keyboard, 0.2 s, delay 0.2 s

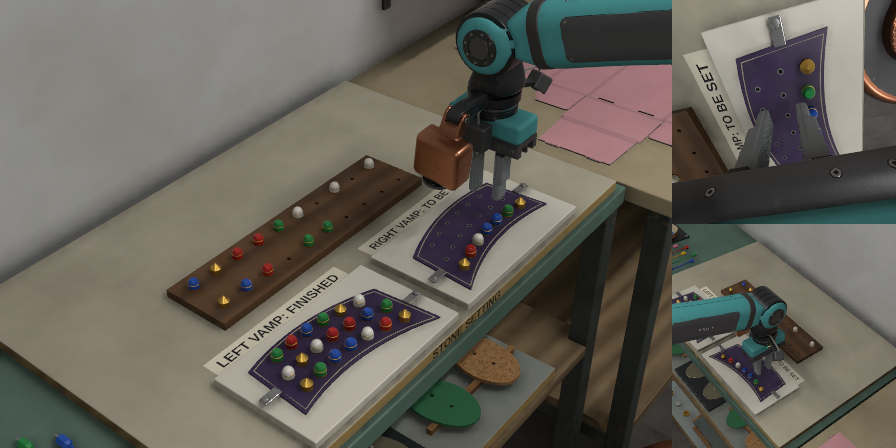R 188 773 1151, 0 100 0, 77 0 -64, 26. Camera 1648, -2 59 81, 100 3 0

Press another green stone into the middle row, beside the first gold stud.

> a45 s7
